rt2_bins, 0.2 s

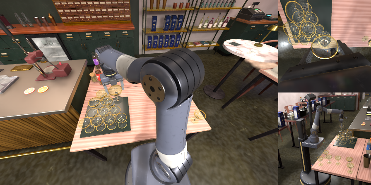R 438 240 353, 0 -1 -100, 29 -96 0, 82. Base. Head -7 48. Camera 19 145 777, 66 -8 -74, -12 -99 0

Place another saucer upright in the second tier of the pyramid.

0 116 165 129 129 127 123 70 128 128 128 128 128
